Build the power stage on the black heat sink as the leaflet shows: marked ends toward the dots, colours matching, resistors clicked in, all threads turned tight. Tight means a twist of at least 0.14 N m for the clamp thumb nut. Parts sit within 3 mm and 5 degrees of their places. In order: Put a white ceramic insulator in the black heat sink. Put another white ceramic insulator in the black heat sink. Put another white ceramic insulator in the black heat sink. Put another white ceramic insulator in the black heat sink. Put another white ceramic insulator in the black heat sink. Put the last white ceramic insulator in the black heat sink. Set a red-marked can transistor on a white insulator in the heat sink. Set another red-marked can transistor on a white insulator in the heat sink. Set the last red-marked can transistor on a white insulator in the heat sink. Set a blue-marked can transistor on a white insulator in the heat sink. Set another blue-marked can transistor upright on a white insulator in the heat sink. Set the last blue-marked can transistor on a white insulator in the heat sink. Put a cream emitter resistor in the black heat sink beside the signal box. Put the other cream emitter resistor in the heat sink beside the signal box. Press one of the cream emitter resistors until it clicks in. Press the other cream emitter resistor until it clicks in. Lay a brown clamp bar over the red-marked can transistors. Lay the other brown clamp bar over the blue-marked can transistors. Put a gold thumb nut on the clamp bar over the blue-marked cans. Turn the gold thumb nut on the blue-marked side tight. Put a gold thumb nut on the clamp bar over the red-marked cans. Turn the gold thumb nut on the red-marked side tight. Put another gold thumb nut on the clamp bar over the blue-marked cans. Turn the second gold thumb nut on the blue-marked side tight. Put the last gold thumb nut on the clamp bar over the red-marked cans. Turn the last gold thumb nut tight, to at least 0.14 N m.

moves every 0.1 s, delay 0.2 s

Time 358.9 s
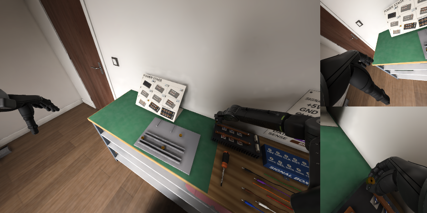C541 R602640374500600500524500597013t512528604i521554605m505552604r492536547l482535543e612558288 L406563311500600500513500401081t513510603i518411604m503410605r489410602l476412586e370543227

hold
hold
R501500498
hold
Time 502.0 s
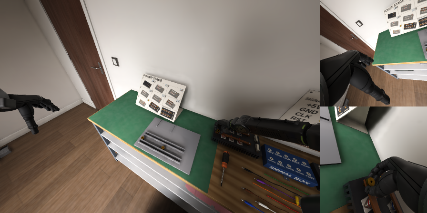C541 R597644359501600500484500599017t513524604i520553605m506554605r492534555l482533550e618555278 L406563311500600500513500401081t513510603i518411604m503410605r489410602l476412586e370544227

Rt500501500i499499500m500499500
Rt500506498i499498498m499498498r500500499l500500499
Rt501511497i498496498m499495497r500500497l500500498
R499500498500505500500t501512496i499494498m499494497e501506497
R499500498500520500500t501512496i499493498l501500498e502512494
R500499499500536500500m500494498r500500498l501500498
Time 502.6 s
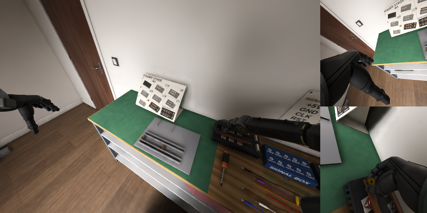C541 R597643358501600500485500599014t513526604i520552605m505552605r492534553l482533548e618555278 L406563311500600500513500401081t513510603i518411604m503410605r489410602l476412586e370544227

R501498500501550499500t502510497m500493498r500500498
R501498501501558499500r500500498l500500498
R500498501502563499500
R500499501501564499500t502511497i498493498r500500498l500500498e475505535
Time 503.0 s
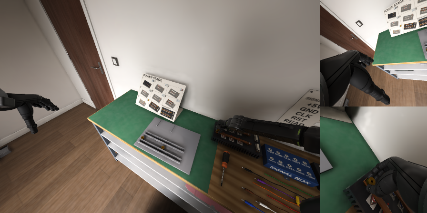C541 R597643358500600499534501594013t512526604i520552605m505552605r492534551l483533546e617559279 L406563311500600500513500401081t513510603i518411604m503410605r489410602l476412586e370543227

R500499500501565499500
R500499500500565499500e463501543
R499499499500565499500t503513496i499495498m500496498r500501498l500501499e457495545
R499499499499565499500e451489545
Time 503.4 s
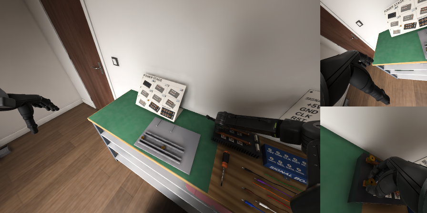C541 R597644359500600499589501546013t512525604i520551605m505551605r492533549l482533545e609561291 L406563311500600500513500401081t513510603i518411604m503410605r489410602l476412586e371544227

R500499499499565499500e443486546
R500498499499564499500e437488544
R500497501500550499500t502511497i499493498r500501499l500501499e448493531
R500496502501530499500
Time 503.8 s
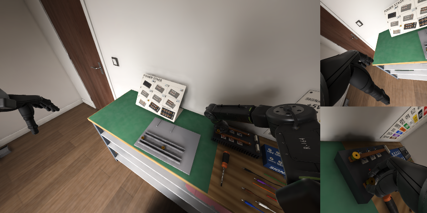C541 R597644358499600498596500473013t513526604i520552605m504551604r492534548l482534544e592558305 L406564311500600500513500401081t513510603i518411604m503410605r489410602l476412586e371544227

R500497501
hold
hold
hold
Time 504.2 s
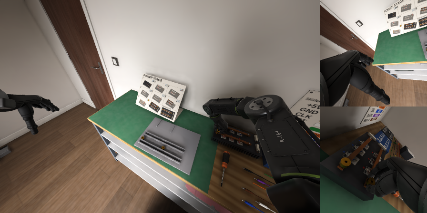C541 R596644359500600499586500449013t512527604i521551605m504552605r492535547l482535543e584557310 L406563311500600500513500401081t513510603i518411604m503410605r489410602l476412586e370544227

R500498500500499500500t502507498i499496499m500496498r500501500
R500498500500496500500t500502500i500499500m500499500r500501500
R500498500500489500500t500499500i500501500m500501500r500499500
R500498499501479500500t500498500i500501500m500501500r500499500
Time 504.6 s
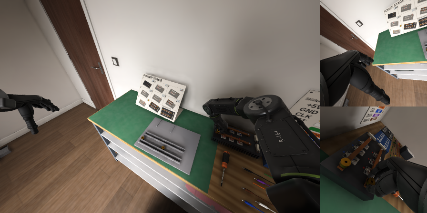C541 R596644359500600499586499450014t512526604i521552605m504553605r492536547l482535543e584557310 L406563311500600500513500401081t513510603i518411604m503410605r489410602l476412586e371544227

R501499498500464500500t500498500i500502500m500502500
R501500498500452500500t500497500i500502500e533488481
R500500498499443501500t500497500i500503500m500502499e545498472
R499500498500443501500e549509465 Le500499501
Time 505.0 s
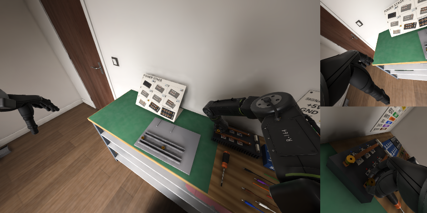C541 R597644359501600499598499483019t512524604i521554605m504555606r492535547l482535543e590552306 L406564311500600499513499401081t513510603i518411604m503410605r489410602l476412586e371544226

R500498499501459500500i500502500m500502500r500500501l500499501
R500498499501478500500t501499500m501502500r500499503l500500502
Ri499501500r499501504l500499503
Ri499501500r500499505l501498504
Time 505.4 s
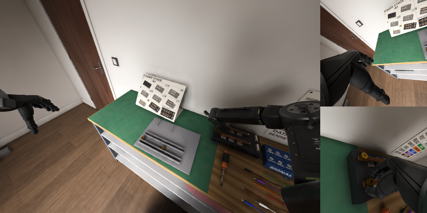C540 R596644359501600499594500534023t512522604i521557605m504557605r492534548l482535544e602554298 L406563311500600500513500401081t513510603i518411604m503410605r489410602l476412586e370544227

Rl501498504
R501499499501500500500r500500502l500500502
Rr500500502l500500501
Rl500500502
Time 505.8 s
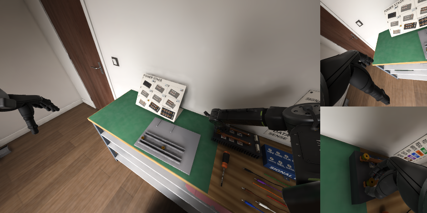C541 R596643359501600499594500535024t512521604i520558605m505558605r492534553l482533548e603554297 L406564311500600499513499401081t513510603i518411604m503410605r489410602l476412586e371544227

Rr500500502l500500501
Rt500503501i500494500m500496501l500500501
hold
Rt500504500i500494500m500495500
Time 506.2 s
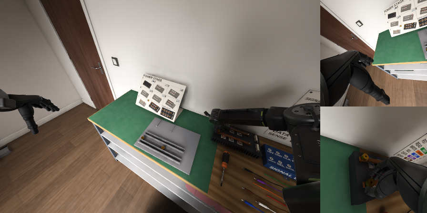C541 R597643359501600499594499535023t512521604i520557606m505557605r492534555l482533549e603554297 L406563311500600500513500401081t513510603i518411604m503410605r489410602l476412586e370544227

Rt500505500i500494500m500494500
Rt500506500i500494500m500494500
Rt500502499i500498499m500498499
Rt501508497i499497498m500496497r500500499
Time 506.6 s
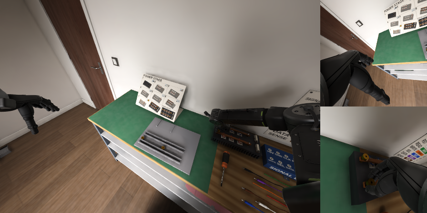C541 R597643359501600499594499535015t512524605i521550606m505552607r492534555l482533550e603554297 L406563311500600500513500401081t513510603i518411604m503410605r489410602l476412586e370544227

Rt501513495i498495497m500494496r500500497l501500498
R500500499500509500500t501514496i498494498
R500499499500525500500i499493498m499493497
R500499499500539500500r500500498l500500498
R500499499500547500500t502513496i499494498r500500498e471513522
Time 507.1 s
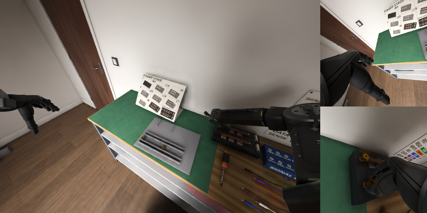C541 R596644359501600499595500530013t512526604i520550605m506553605r492534553l482533548e602555298 L406563311500600500513500401081t513510603i518411604m503410605r489410602l476412586e370544227

R500500498500550500500r500500498l500500498e463506526
R500500498500551500500e454501530
R500499499500542500500t503513496r500500498l501501498e457497524
R499498500500526500500
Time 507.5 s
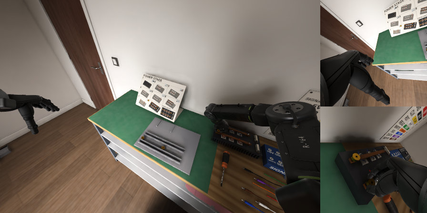C541 R597644359500600499597500477013t512526604i520550605m504552605r492534551l482533546e591557306 L406564311500600500513500401081t513510603i518411604m503410605r489410602l476412586e370544227

hold
Ri498493498r499501498l500500499
hold
hold
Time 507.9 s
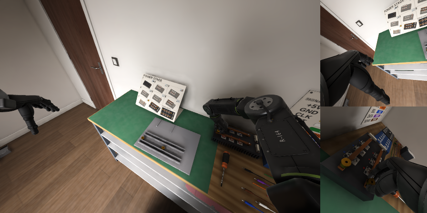C541 R597644359500600499586500449013t512526604i520550605m504552605r492534549l483534544e584557310 L406564311500600500513500401081t513510603i518411604m503410605r489410602l476412586e370544226

R500499499500499500500t502509498i499494498m500495498l500501499
R500499499500496500500t501503499i500498499m500498499l500501500
R500499499501488500500t500499500i500501500m500501500r500500501l500500501
R500499499500477500500t500499500m500501500l500499501
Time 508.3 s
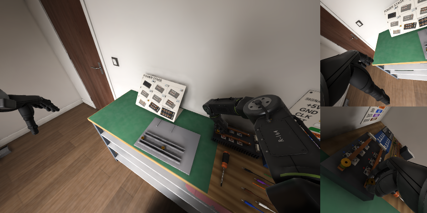C541 R597644359500600499586500449013t512526604i520551606m504553605r491535547l482535543e584557310 L406564311500600500513500401081t513510603i518411604m503410605r489410602l476412586e370544227

R501500498500461500500t500498500i500502500m500502500e524488488
R501500498500447500500t500497500i500502500m500502500l501500500e539491477
R500500498500437501500t500496500i500504500m500503500e551500467
R499500498500433501500t499497500e556511457 Le500499501
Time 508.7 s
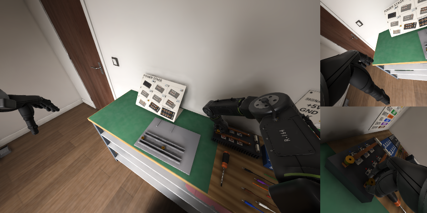C541 R597644359500600498598499478018t512524604i520553606m504555605r491535548l482534544e591553306 L406564311500600499513499401081t513510603i518411604m503410605r489410602l476412586e371544227

R499499498501432501500i500503500e555518450
R500498499502432500500t501500500i500503500m501501500r500499503l500500502e549518448 Le500496499
R501498499502432500500t501500500r500499504l500500503
R501498499501432500500i500501500r500500503l500499502e532505455
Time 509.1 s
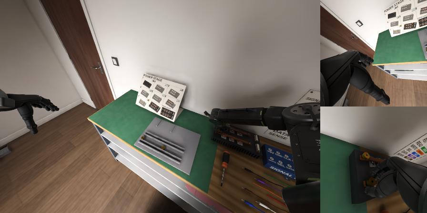C541 R596644359500600498585501552024t512520604i520557606m504557605r492535549l482534544e609556291 L406563311500600500513500401081t513510603i518411604m503410605r489410602l476412586e370544227

R501499498501434500500r500500502l500500501
R501499497501437501500r500500502l500500501
R502499498502453500500
R503498500503473500500r500500502l500500501
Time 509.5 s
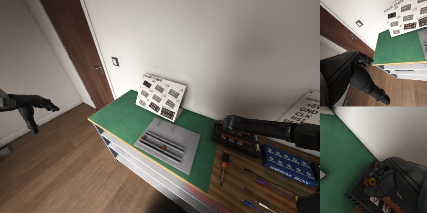C541 R596644359501600498524502597025t513521604i520558606m505558606r492534552l482534547e618558279 L406563311500600500513500401081t513510603i518411604m503410605r489410602l476412586e370543227

R502498501r500500502l500500501
Rl500500501
Rl500500501
hold
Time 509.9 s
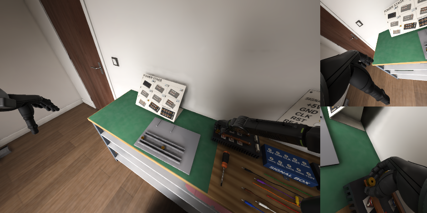C541 R596644359501600501491500600025t513521604i520558606m505558606r492534555l482534548e619557277 L406563311500600500513500401081t513510603i518411604m503410605r489410602l476412586e370543227

Rt500503501i500494500m500496500l501499502
Rt500504501i500493500m500494500
Rt500505500i500493500
Rt500507500i500493500m500494500
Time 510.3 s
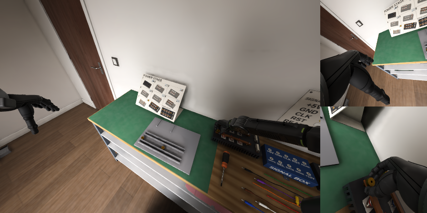C541 R597644359501600501491499600020t513522605i520554606m505555606r492534555l482533550e619557277 L406563311500600500513500401081t513510603i518411604m503410605r489410602l476412586e370543227

Rt500503499i500498499m500494499
Rt500503499i499496499m500498499
Rt501513496i498491497m500495497r500500499l500500499
Rt502521493i498487496m500492496r500500497l500500498
R500499498500503500500i498488496
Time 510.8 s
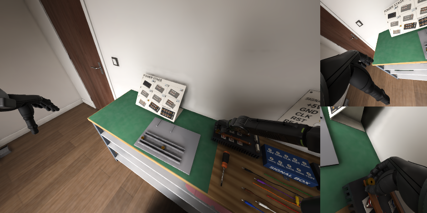C541 R597644359501600501491499600014t512525605i520552606m505551605r492534555l482533550e619557277 L406563311500600500513500401081t513510603i518411604m503410605r489410602l476412586e370543227

R500500498499513500500l501500498
R500499498499524501500t503520493i497488496m499491496r500500498l501500498
R500499499500531500500r500500498
R500499499501530500500t505522492i497487495m499489495r500500498l500500498
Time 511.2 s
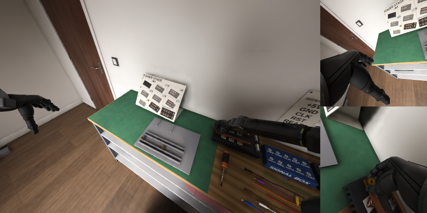C541 R596644358501600500503500600012t511526604i521551606m505551605r492534552l483533548e619558277 L406563311500600500513500401081t513510603i518411604m503410605r489410602l476412586e370543227

R500499499501521500500t505524490i496485494r500500498l500500498
Rm500488494r500500498
R500499499t506525490r500500498l500500498
Rt506524491m499489495r500501498
